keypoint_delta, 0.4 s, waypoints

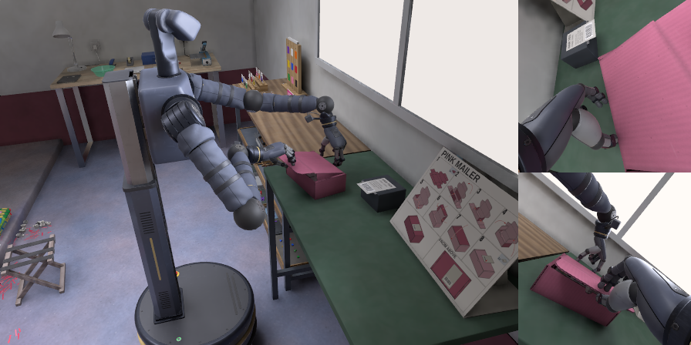R 72 698 1368, 58 78 24, 72 -63 30, 9, tips 14 32 125, 21 55 125, 4 57 126, -13 53 122, -28 53 109. L 243 748 1473, -20 96 17, -59 -26 76, 63, tips 14 -7 124, 23 -85 125, 6 -85 125, -10 -40 66, -22 -39 60. Base. Camera 1601, -3 47 88, 100 6 0

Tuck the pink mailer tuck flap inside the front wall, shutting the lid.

R496494498491507498508492505t501495499i500508500m500509500r500510500l499509500 L499500499502501495498499503t509498500i500500500r500499500l500500499 B500500500
